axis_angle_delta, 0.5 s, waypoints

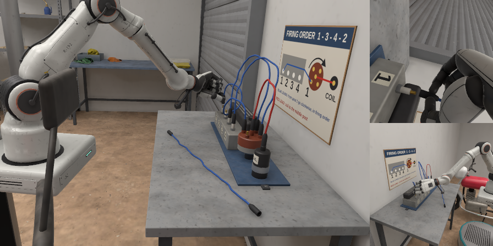R 667 568 151, 91 12 -40, -9 99 10, 1, tips 25 50 154, 26 80 156, 9 65 89, -15 61 79, -31 60 71. Base. Camera 582 -747 474, -7 94 -33, 99 9 4

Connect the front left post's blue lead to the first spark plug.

position: 0.1 0.0 -1.3; rotation: 0.14 -0.99 -0.05 1.0; gripper: 0.1; thumb: 0.2 0.9 -0.4; index: 0.1 -0.9 -0.4; middle: 0.0 -0.1 0.0; ring: 0.0 0.0 0.0; little: 0.1 0.0 0.0
base: 0.0 0.0 0.0
